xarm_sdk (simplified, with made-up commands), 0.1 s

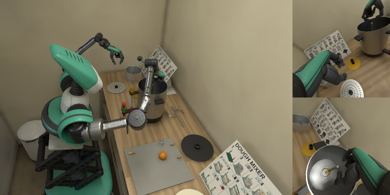R 571 53 289, -12 5 -99, 85 52 -8, 23, tips 17 21 106, 17 73 108, 6 43 74, -10 40 66, -21 39 59. L 396 375 284, 8 -25 -96, -98 14 -12, 25, tips 15 -27 124, 23 -66 126, 6 -67 125, -10 -40 66, -21 -39 60. Base. Camera 166 -917 1034, 27 72 -64, 95 -30 6
right.set_servo_cartesian([570.8, 53.1, 289.3, -175.7, -6.2, 121.0])
right.set_gripper_position(201)
right.move_thumb(16.8, 20.6, 106.5)
right.move_index(16.7, 73.2, 108.1)
right.move_middle(6.0, 43.5, 74.1)
right.move_ring(-9.6, 40.4, 65.7)
right.move_little(-20.9, 39.5, 59.4)
left.set_servo_cartesian([395.5, 374.8, 284.2, -173.0, -13.5, -99.5])
left.set_gripper_position(219)
left.move_thumb(15.3, -26.7, 124.2)
left.move_index(23.3, -66.2, 125.6)
left.move_middle(6.4, -66.6, 125.0)
left.move_ring(-9.7, -39.9, 66.3)
left.move_little(-21.1, -38.8, 59.5)
base.move(0.0, 0.0, 0.0)

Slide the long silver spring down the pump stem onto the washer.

right.set_servo_cartesian([570.9, 53.0, 289.2, -175.6, -6.2, 121.0])
right.set_gripper_position(408)
right.move_thumb(17.8, 5.0, 121.8)
right.move_index(18.6, 93.0, 124.0)
right.move_middle(5.0, 58.5, 107.5)
right.move_ring(-9.6, 40.6, 65.7)
right.move_little(-20.6, 39.5, 59.6)
left.set_servo_cartesian([395.5, 374.6, 284.2, -173.0, -13.5, -99.5])
left.move_thumb(15.4, -26.9, 124.4)
left.move_index(23.3, -66.6, 125.4)
left.move_middle(6.4, -67.2, 125.5)
left.move_ring(-9.8, -39.8, 66.2)
left.move_little(-21.3, -39.3, 59.2)
base.move(0.0, -0.1, 0.0)
